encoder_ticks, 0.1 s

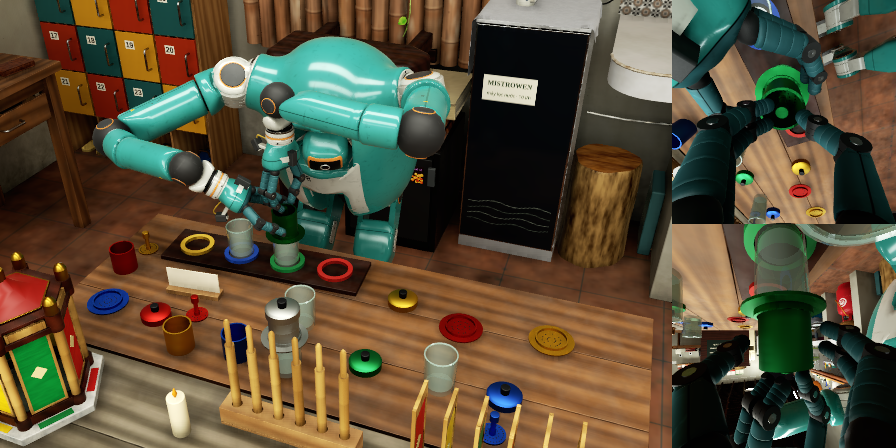R joints 72 66 -47 124 115 -51 -137, 370 -11 889, -21 82 -54, -97 -26 0, 74, tips 0 -46 145, 12 45 146, -12 45 147. L joints 122 43 -70 117 -77 92 -103, 365 -6 935, 0 -1 -100, -90 43 0, 22, tips 0 21 146, 12 -18 146, -12 -19 147. Torso joints 384. Base. Camera 1580 525 1723, -80 -27 -54, -31 95 -2
2866,2794,1515,3454,3352,1468,486,74,0,-46,145,12,45,146,-12,45,147,3432,2533,1253,3381,1168,3092,871,22,0,21,146,12,-18,146,-12,-19,147,384,0,0,2048

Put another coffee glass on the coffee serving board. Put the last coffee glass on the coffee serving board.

2866,2794,1515,3454,3352,1468,486,76,0,-47,145,12,46,147,-12,46,147,3433,2533,1253,3380,1169,3093,870,18,0,19,146,12,-17,147,-12,-17,147,384,0,0,2048
